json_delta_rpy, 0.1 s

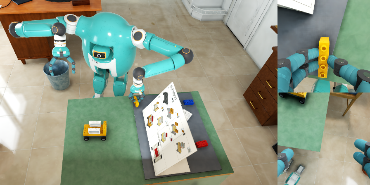R 414 -128 1111, 44 13 -89, 54 -82 15, 100, tips 0 -59 145, 12 58 147, -12 58 147. L 330 299 909, 1 0 -100, 52 -86 0, 9, tips 0 13 145, 12 -14 146, -12 -14 146. Base. Camera 1182 430 1964, -65 -9 -75, -22 97 8

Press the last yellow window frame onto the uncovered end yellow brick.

{"left": {"position": {"x": -0.1, "y": -0.1, "z": 9.4}, "grip": 0.00}}
